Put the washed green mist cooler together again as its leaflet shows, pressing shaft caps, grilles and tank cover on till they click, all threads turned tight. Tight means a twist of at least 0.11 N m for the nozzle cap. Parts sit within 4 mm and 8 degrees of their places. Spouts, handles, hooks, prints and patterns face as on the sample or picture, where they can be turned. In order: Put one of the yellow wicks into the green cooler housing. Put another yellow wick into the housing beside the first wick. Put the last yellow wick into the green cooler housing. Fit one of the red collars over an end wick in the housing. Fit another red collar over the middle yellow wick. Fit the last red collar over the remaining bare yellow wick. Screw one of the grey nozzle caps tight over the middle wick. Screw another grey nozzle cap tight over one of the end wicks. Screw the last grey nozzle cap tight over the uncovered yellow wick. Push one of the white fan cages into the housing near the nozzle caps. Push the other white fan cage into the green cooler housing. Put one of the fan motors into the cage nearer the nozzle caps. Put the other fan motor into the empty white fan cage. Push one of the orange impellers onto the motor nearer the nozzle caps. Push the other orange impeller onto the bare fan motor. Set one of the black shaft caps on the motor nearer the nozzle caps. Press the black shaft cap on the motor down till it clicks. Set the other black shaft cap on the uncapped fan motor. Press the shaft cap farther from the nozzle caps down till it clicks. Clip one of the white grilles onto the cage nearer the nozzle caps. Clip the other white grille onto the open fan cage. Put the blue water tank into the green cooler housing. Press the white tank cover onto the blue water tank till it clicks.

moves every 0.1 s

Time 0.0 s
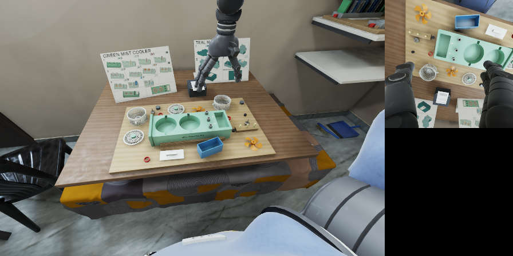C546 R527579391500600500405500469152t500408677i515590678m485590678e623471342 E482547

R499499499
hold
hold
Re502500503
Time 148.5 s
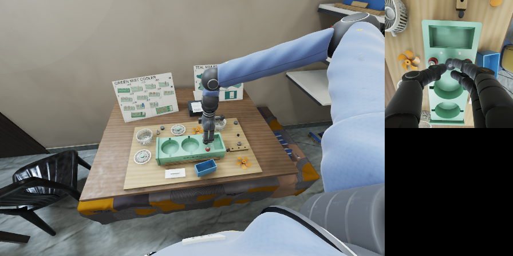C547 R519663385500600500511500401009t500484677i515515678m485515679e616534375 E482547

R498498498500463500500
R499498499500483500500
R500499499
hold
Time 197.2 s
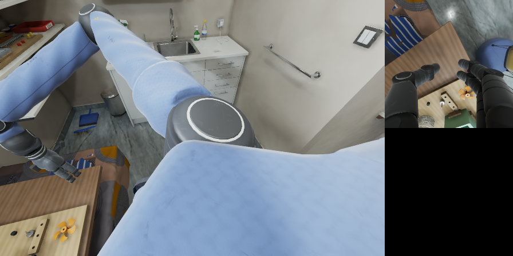C548 R355663325500600500594500466040t500468676i515531678m485530678e420535397 E420548

B517463464
B519459460
B521455456
B522452454
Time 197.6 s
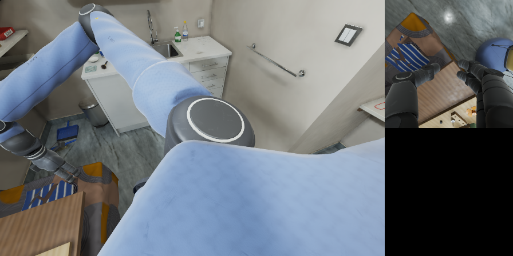C548 R356663325500600500594500466040t500468676i515531678m485530678e420535395 E420548

B522452454
B521453455
B520455456
B518459460
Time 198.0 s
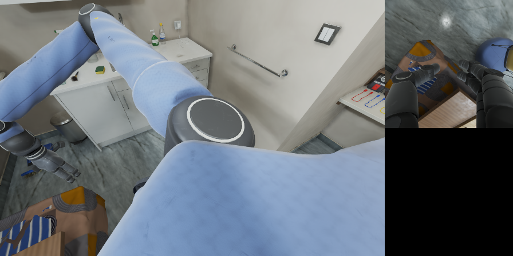C548 R356663324500600500594500466040t500468676i515531678m485530678e420535394 E420548

B516465466
B514471472
B511479479
B507486487
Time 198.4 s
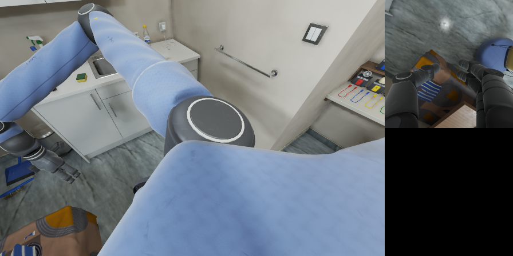C548 R355663323500600499594500466040t500468676i515531678m485530678e421535396 E420548

B503494494
B505495493
B512490485
B521481474
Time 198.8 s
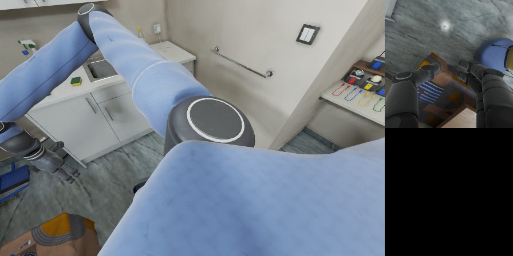C547 R355663325500600501594501466040t500468676i515531678m485530678e420535399 E420548

B529474465
B536468457
B541463451
B544459446
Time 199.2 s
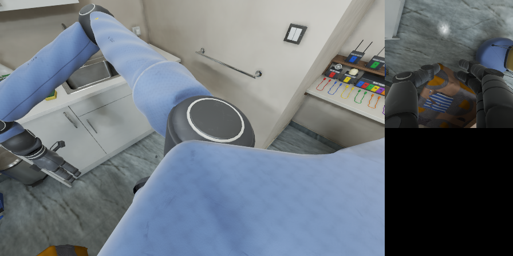C548 R355664325500600500594500466040t500468676i515531678m485530678e421535395 E420548

B545458445
B544459446
B541462449
B537466454
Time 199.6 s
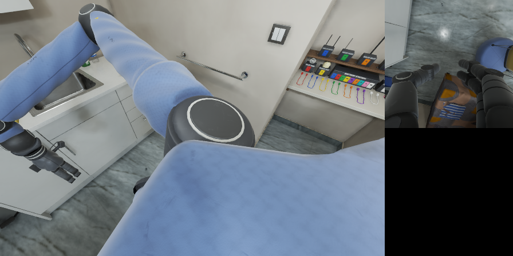C548 R356663324500600500594500466040t500468676i515531678m485530678e421535395 E420548

B531472462
B523479471
B515486482
B507493492
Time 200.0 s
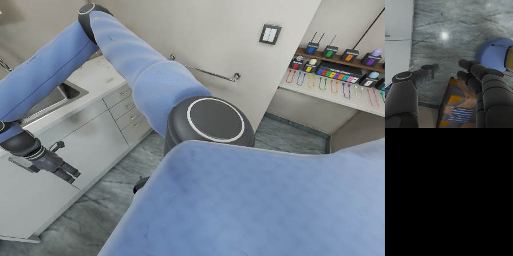C548 R356663323500600499594500466040t500468676i515531678m485530678e422535397 E420548

B505498495
B511497490
B519494482
B526491475
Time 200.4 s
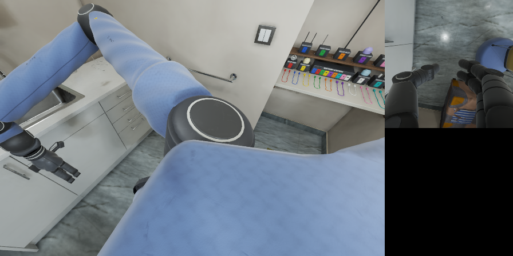C548 R355663325500600500594500466040t500468676i515531678m485530678e420535398 E420548

B533488469
B539486463
B542484459
B545483456
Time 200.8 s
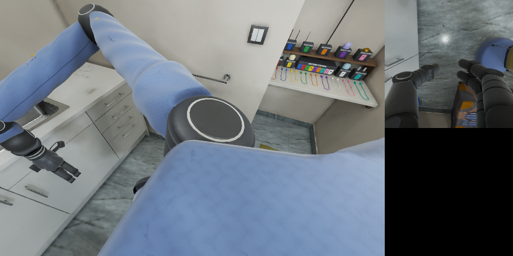C548 R355664324500600500594500466040t500468676i515531678m485530678e421535396 E420548

B546483456
B548482455
B547482456
B543484459
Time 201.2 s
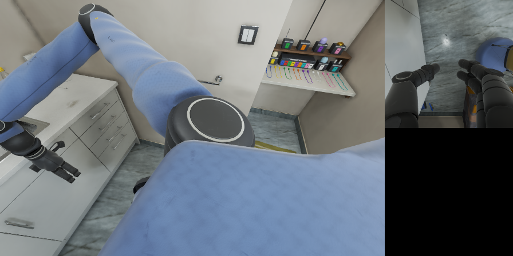C548 R356664324500600500594500466040t500468676i515531678m485530678e422535396 E420548

B539485462
B534487466
B528490473
B521493480
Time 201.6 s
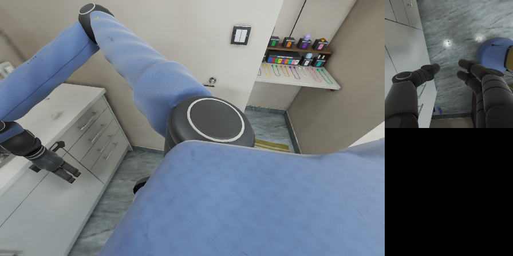C548 R356663324500600500594500466040t500468676i515531678m485530678e422535397 E420548

B514495487
hold
hold
hold
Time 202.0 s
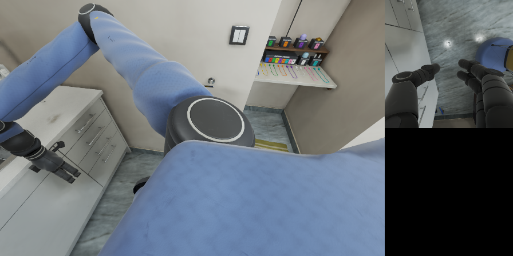C548 R356663324500600500594500466040t500468676i515531678m485530678e422535399 E420548

hold
hold
hold
R501500499
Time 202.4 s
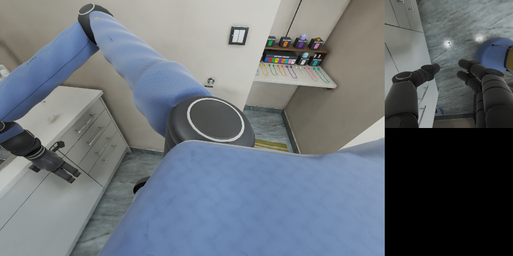C548 R355663324500600500594500466040t500468676i515531678m485530678e422535399 E420548

R501502498e501506501
R501506498e501510501
R501510499e501514501
R501512499e501516501
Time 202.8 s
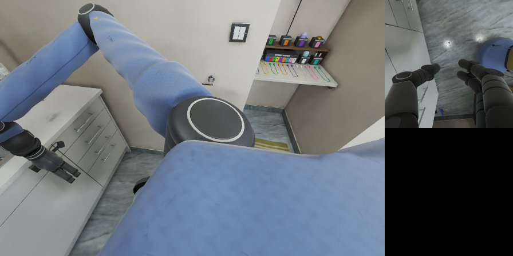C548 R355663324500600500594500466040t500468676i515531678m485530678e422534399 E420548

R501516499e501519501
R501519499e501523501
R501521499e501525501
R501524499e500527501
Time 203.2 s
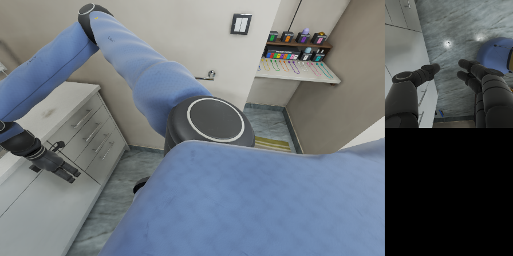C548 R355664324500600500594500466040t500468676i515531678m485530678e422534399 E420548

R500522499e500524501
R500521499e500522500
R501521499e501524501
R501521498e501525501
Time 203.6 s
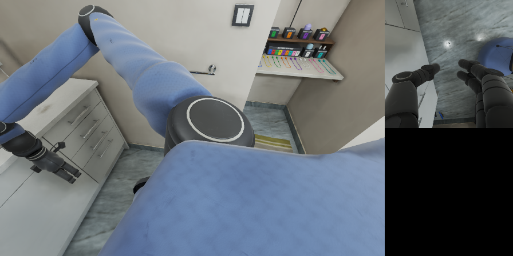C548 R355665324500600500594500466040t500468676i515531678m485530678e421535399 E420548

R501521499e501524501
R501522499e501525501
R501521499e501525501
R501521499e501525501
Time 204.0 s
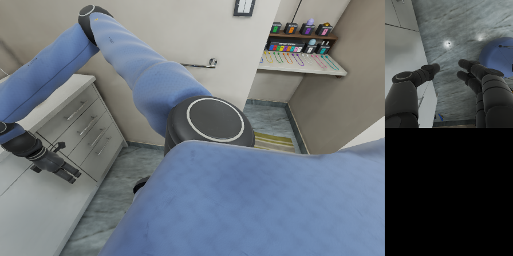C548 R355665324500600500594500466040t500468676i515531678m485530678e421536399 E420548

R501521499e501524501
R501521499e500524500
R501520499e501524501
R500521499e501525501
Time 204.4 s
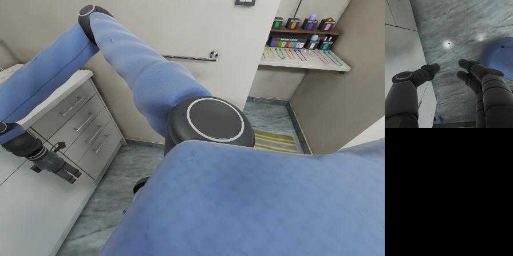C548 R355665324500600500594500466040t500468676i515531678m485530678e421535399 E420548

R500521499e500525500
R501521499e500524500
R501522499e500525500
R501520499e501525501
